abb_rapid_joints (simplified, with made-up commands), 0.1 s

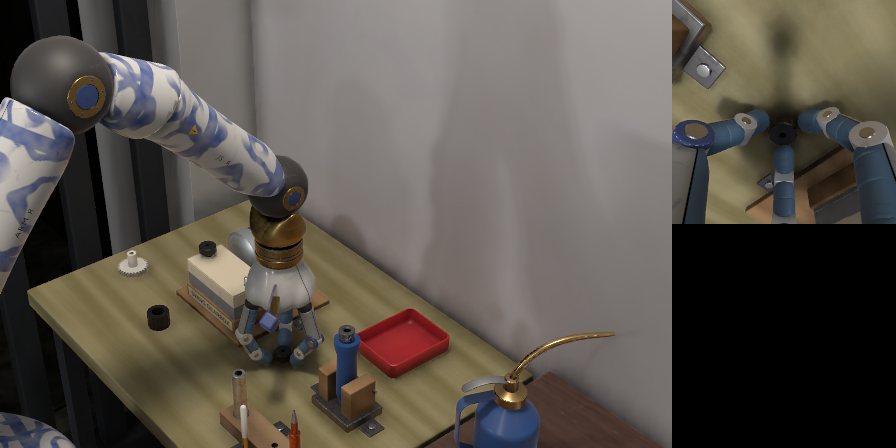R joints -17 37 -10 100 9 44 -107, 530 85 18, 0 0 -100, -35 94 1, 29, tips 0 -23 146, 19 11 146, -19 11 146. Torso joints 429. Base. Camera -40 -891 950, 47 70 -55, 83 -56 0
MoveAbsJ [-17.4,36.8,-9.7,100.1,8.7,44.0,-107.2], v10, fine, tool0;
g_MoveTo 28.5;
Set_thumb [0.0,-22.7,146.0];
Set_index [19.1,11.2,145.9];
Set_middle [-18.9,11.1,146.1];
Set_torso [429.3];
Set_base [0.0,0.0,0.0];

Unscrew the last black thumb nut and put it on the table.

MoveAbsJ [-17.6,35.6,-9.9,99.9,8.5,45.4,-106.7], v50, fine, tool0;
g_MoveTo 34.2;
Set_thumb [0.0,-24.8,146.1];
Set_index [21.5,12.2,146.2];
Set_middle [-21.5,12.5,146.3];
Set_base [-0.1,-0.1,0.0];
